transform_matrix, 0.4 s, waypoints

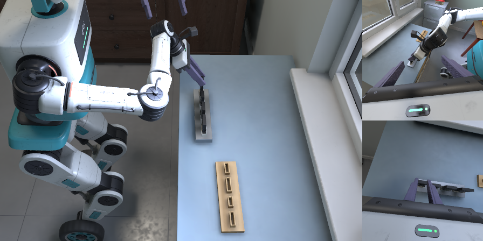R 515 86 111, 54 -1 -84, -2 -100 0, 30. L 394 217 311, 24 -78 -58, -88 -42 20, 128. Camera 410 -909 1072, 2 64 -77, 100 -3 0
right matrix: 0.844 -0.017 0.536 0.515 -0.016 -1.000 -0.006 0.086 0.536 -0.003 -0.844 0.111; gripper: 0.030
left matrix: 0.400 -0.885 0.240 0.394 -0.468 -0.422 -0.777 0.217 0.788 0.198 -0.582 0.311; gripper: 0.128

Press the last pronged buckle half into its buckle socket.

right matrix: 0.845 -0.016 0.535 0.516 -0.015 -1.000 -0.006 0.086 0.535 -0.003 -0.845 0.085; gripper: 0.000
left matrix: 0.400 -0.885 0.240 0.394 -0.468 -0.422 -0.776 0.217 0.788 0.198 -0.583 0.311
